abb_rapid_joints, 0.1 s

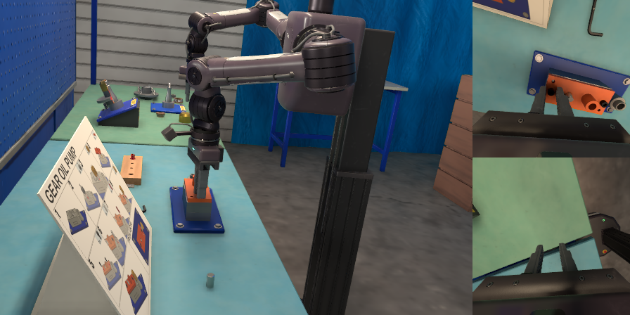R joints 136 69 -142 110 -77 11 -135, 422 -376 1004, 0 0 -100, -99 15 0, 29. L joints 96 85 -109 124 -78 -7 148, 338 352 925, 0 0 -100, 33 -94 0, 19. Torso joints 770. Base. Camera 303 1373 1343, -4 -95 -30, -99 1 11
T_ROB_R: MoveAbsJ [135.8,68.6,-142.1,110.4,-76.7,11.1,-135.4], vmax, fine, tool0;
T_ROB_R: g_MoveTo 29.1;
T_ROB_L: MoveAbsJ [95.5,85.2,-109.1,124.5,-78.4,-7.5,147.6], vmax, fine, tool0;
T_ROB_L: g_MoveTo 18.5;
Set_torso [770.1];
Set_base [0.0,0.0,0.0];

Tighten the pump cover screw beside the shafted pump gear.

T_ROB_L: MoveAbsJ [95.3,85.1,-108.9,124.4,-78.4,-7.4,150.2], vmax, fine, tool0;
T_ROB_L: g_MoveTo 0.0;
